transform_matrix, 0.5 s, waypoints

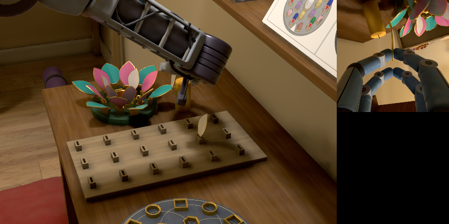R 578 -630 151, 88 -14 -46, 28 93 25, 0, tips 18 -7 147, 18 7 147, -18 6 147, -18 -6 147. Base. Camera -420 -248 678, 80 -29 -52, -34 -94 0
matrix: -0.392 0.279 0.877 0.578 0.351 0.926 -0.138 -0.630 -0.851 0.253 -0.461 0.151; gripper: 0.000; thumb: 0.018 -0.007 0.147; index: 0.018 0.007 0.147; middle: -0.018 0.006 0.147; ring: -0.018 -0.006 0.147
base: 0.000 0.000 0.000

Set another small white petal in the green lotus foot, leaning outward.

matrix: -0.316 0.500 0.806 0.642 0.451 0.827 -0.336 -0.584 -0.835 0.257 -0.487 0.146; thumb: 0.018 0.000 0.144; index: 0.018 -0.003 0.143; middle: -0.018 -0.002 0.143; ring: -0.018 0.004 0.143
